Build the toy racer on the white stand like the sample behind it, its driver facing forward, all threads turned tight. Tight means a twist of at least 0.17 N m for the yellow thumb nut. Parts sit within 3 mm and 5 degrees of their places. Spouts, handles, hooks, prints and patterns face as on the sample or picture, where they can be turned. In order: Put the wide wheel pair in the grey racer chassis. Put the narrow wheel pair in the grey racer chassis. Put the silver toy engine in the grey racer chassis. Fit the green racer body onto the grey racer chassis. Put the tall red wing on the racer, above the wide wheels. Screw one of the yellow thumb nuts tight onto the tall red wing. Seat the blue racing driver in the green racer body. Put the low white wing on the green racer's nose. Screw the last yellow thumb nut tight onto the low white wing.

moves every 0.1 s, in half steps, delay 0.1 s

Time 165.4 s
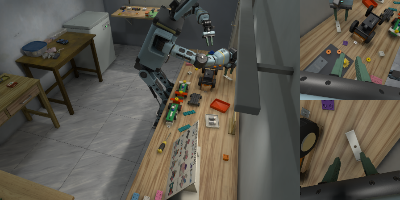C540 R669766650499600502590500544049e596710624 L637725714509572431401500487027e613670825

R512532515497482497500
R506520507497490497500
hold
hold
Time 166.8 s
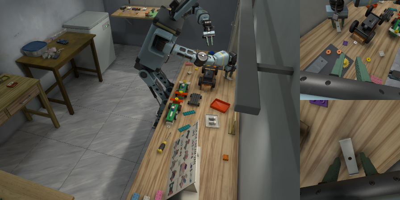C540 R671775652500600500587500550049e597712631 L637725714509572431401500487027e613670825

hold
hold
hold
hold
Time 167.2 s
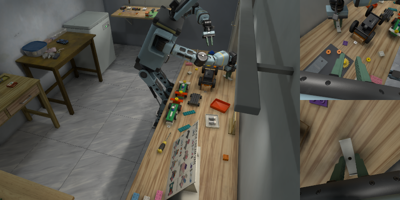C540 R671775652500600500587500550025e597712631 L637725714509572431401500487027e613670825

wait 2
R502476499
R502448499
R498418494
R493402489
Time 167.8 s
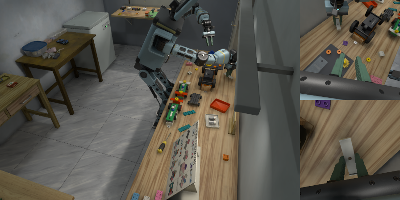C540 R671765652500600500587500550025e598708627 L637725714509572431401500487027e613670825

R488398470500506500500e495470458
R479406452500514500500
R468428428501538502500
R461450409501562502500
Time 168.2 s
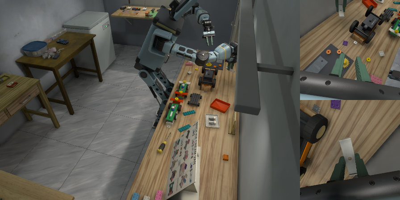C540 R667745642500600500593500538025e595703616 L637725714509572431401500487027e613670825

R455474394501568502500e454496413
R452490389500564500500e445496411
R446498390500560500500e437492411
R436500393501558502500e428496416
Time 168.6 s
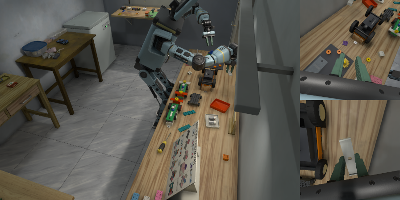C540 R656742618500600500599500490025e583702597 L637725714509572431401500487027e613670825

R428500399501554502500
R423500406500552500500
R416502409500558500500
R411500414501566502500
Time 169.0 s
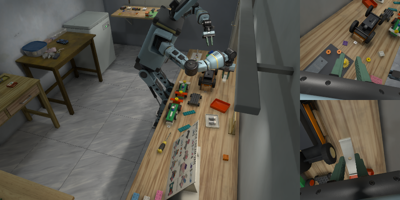C540 R637742595500600500583500445025e565703581 L637725714509572431401500487027e613670825

R406500419501570502500
R405500424500572500500
R401500423500572500500
R402500427500568500500
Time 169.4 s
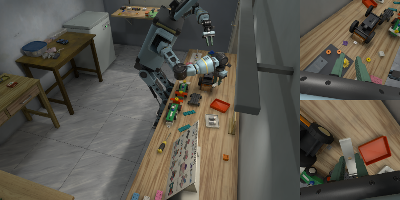C540 R618742581501600500549500413025e543701570 L637725714509572431401500487027e613670825

R408500435501558502500
R420498447501550502500
R440498462500536500500
R460500475500524500500
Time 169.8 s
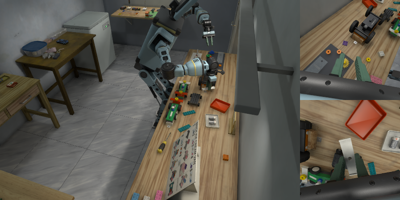C540 R601742569501600500514500401025e524695566 L637725714509572431401500487027e613670825

R480500489
R495500497
R500500500500500500500
hold
hold
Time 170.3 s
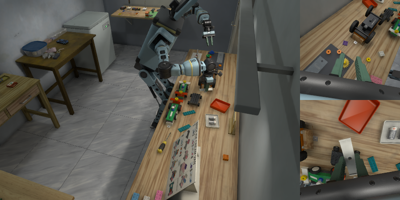C540 R598742568500600501509500400025e521693566 L637725714509572431401500487027e613670825

B493498500
B481493500
B467487500
B456482500
